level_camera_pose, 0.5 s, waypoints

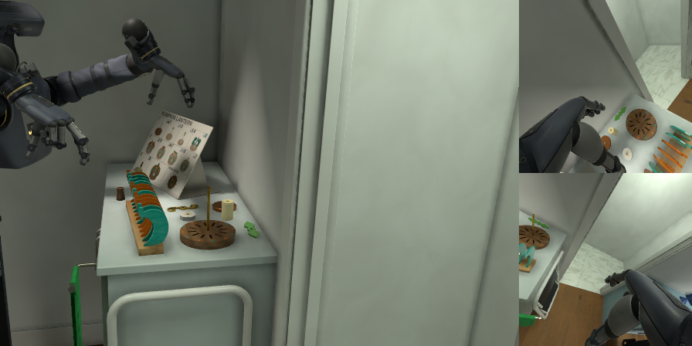R -418 290 1033, 0 100 0, 100 0 -6, 96, tips 15 -12 123, 23 106 124, 6 106 125, -10 40 66, -22 39 60. L -251 231 1462, 0 100 0, -100 0 6, 96, tips 15 12 123, 21 -106 124, 4 -106 125, -13 -107 122, -28 -104 102. Base. Camera 1592, 1 28 96, 100 -5 0
R395573508500600500600500494096t500500500i500500500m500500500r500500500l500500500 L437558616500600500400500506096t500500500i500500500m500500500r500500500l500500500 B500500500

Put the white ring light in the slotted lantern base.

Ri499500500m499500500 B500500668
